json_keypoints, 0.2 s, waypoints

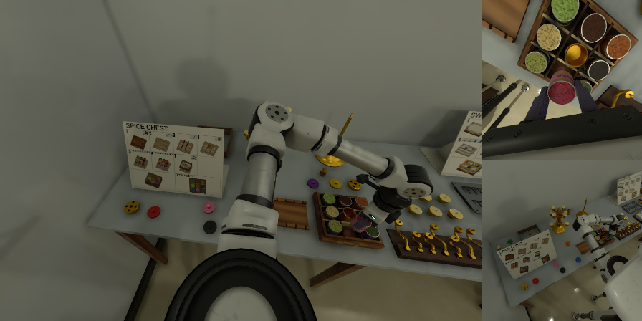R 495 -405 123, 0 0 -100, 61 -79 -1, 45. Base. Head 0 48. Camera 249 0 697, 67 0 -74, 0 -100 0
{"arm": {"points": [495.3, -405.9, 242.8, 475.0, -379.6, 123.0, 514.4, -431.1, 122.6]}, "base": [0.0, 0.0, 0.000], "head": [-0.001, 0.839]}

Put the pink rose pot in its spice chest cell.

{"arm": {"points": [494.7, -405.4, 206.5, 477.6, -383.0, 86.6, 511.0, -426.4, 86.3]}, "base": [0.5, 0.2, 0.000], "head": [0.002, 0.841]}
